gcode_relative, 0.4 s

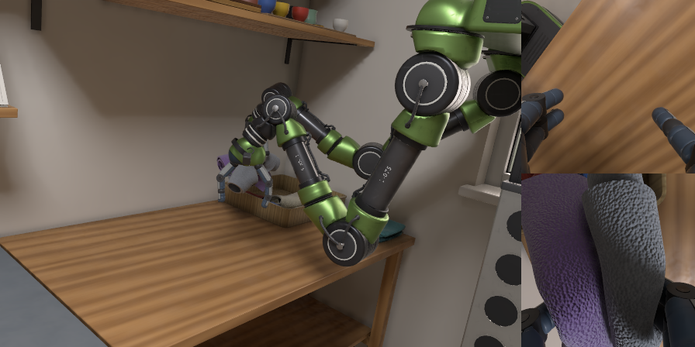R 705 20 208, 0 0 -100, -99 10 0, 27, tips 0 -26 145, 12 18 146, -12 18 146. L 462 307 193, -7 0 -100, 79 61 -5, 92, tips 0 55 146, 12 -54 147, -12 -54 147. Base. Camera -292 1139 533, 63 -74 -23, -73 -67 13

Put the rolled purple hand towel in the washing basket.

T1 G91 G1 X0.0 Y0.0 Z0.0 A0.0 B0.0 C0.0 S12.4
T2 G91 G1 X0.0 Y0.0 Z0.0 A0.0 B0.0 C0.0 S92.1
M100 (base) 0.0 -9.3 0.0
